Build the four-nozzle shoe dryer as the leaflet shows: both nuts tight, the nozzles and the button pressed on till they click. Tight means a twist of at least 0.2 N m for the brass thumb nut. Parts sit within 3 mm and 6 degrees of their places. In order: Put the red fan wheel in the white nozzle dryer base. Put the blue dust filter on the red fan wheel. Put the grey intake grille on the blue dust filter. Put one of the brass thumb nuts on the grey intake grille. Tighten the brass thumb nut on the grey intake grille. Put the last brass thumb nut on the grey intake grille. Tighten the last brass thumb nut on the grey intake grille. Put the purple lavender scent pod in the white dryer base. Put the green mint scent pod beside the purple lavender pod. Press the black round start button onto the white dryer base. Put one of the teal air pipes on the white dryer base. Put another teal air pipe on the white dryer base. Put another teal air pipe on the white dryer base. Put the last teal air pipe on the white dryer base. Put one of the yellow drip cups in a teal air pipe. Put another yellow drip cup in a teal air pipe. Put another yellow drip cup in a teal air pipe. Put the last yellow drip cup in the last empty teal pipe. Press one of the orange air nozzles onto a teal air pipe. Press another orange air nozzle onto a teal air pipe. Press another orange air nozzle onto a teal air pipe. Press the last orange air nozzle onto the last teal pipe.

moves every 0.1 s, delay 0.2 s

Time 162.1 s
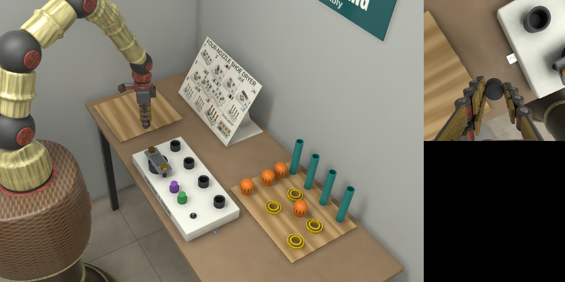C543 R448815611501600501511501401030e412661562

hold
hold
hold
B501498500
B505492500
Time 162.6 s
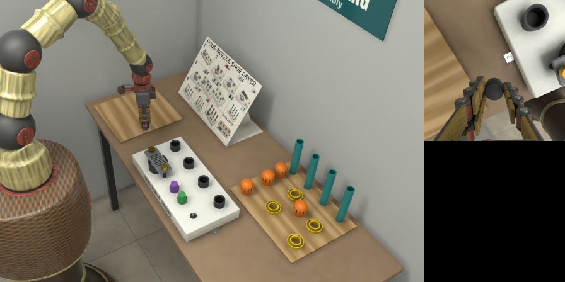C543 R448816610500600500512500401030e413660561

B511483500
B517473500
B523464500
B528457500
B533450501
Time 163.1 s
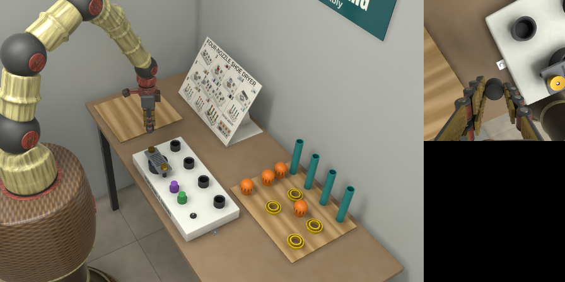C543 R457816603500600500512500401030e422660553

B536445501
B538441501
B539439500
B539438500
B539440500
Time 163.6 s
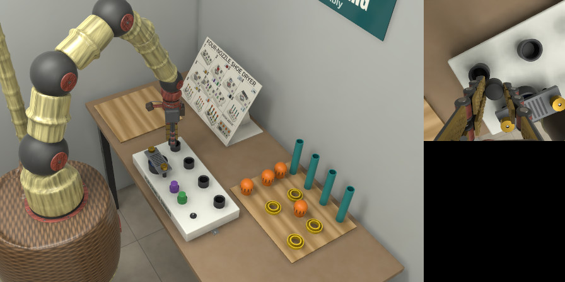C543 R482816582500600500512500401030e447660533

B537442500
B535446500
B531451500
B527458501
B522466501
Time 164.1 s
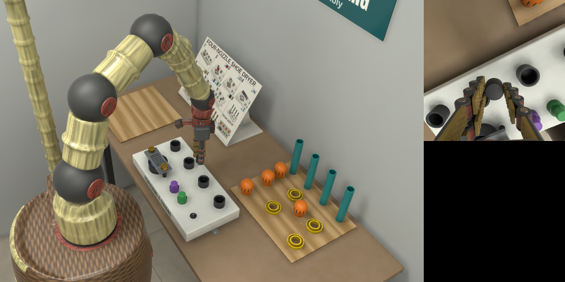C543 R506816563500600500512500401030e468661515

B516475500
B510485500
hold
hold
hold
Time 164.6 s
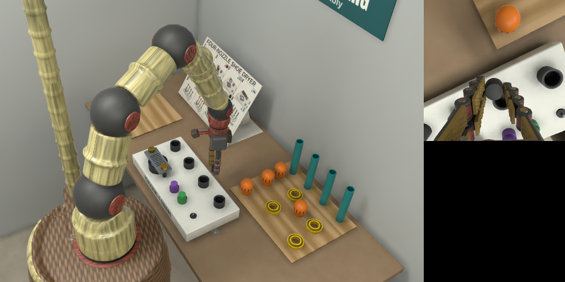C543 R518816552500600500513500401030e482661504

hold
hold
R498496492500499500500
R493494486500497500500
R487494474500495500500
